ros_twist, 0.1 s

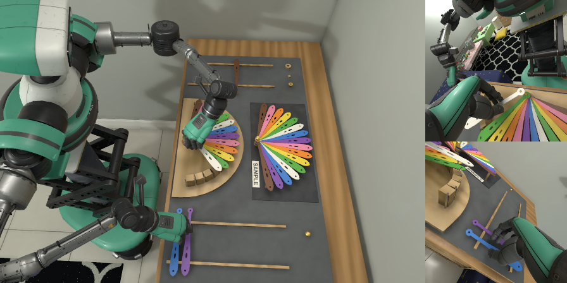R 432 -322 848, -1 0 -100, 100 3 -1, 19, tips 15 30 125, 24 63 125, 6 64 125, -10 40 66, -21 39 59. L 474 -51 912, 0 0 -100, 74 67 0, 6, tips 15 -33 126, 24 -53 126, 6 -55 127, -10 -41 61, -21 -40 55. Base. Camera 557 -574 1768, -3 52 -85, 100 4 -1

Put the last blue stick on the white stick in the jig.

right_twist: {linear: {x: 0.000, y: 0.000, z: 0.000}, angular: {x: 0.00, y: 0.00, z: 0.00}}
right_gripper: {position: 0.019}
right_thumb: {thumb_x: 0.000, thumb_y: 0.000, thumb_z: 0.000}
right_index: {index_x: 0.000, index_y: 0.000, index_z: 0.000}
right_middle: {middle_x: 0.000, middle_y: 0.000, middle_z: 0.000}
right_ring: {ring_x: 0.000, ring_y: 0.000, ring_z: 0.000}
right_little: {little_x: 0.000, little_y: 0.000, little_z: 0.000}
left_twist: {linear: {x: -0.005, y: 0.016, z: -0.021}, angular: {x: 0.09, y: 0.09, z: 0.21}}
left_gripper: {position: 0.000}
left_thumb: {thumb_x: 0.000, thumb_y: 0.000, thumb_z: 0.000}
left_index: {index_x: 0.000, index_y: 0.000, index_z: 0.000}
left_middle: {middle_x: 0.000, middle_y: 0.000, middle_z: 0.000}
left_ring: {ring_x: 0.000, ring_y: 0.000, ring_z: 0.000}
left_little: {little_x: 0.000, little_y: 0.000, little_z: 0.000}
cmd_vel: {linear: {x: 0.000, y: 0.000}, angular: {z: 0.00}}
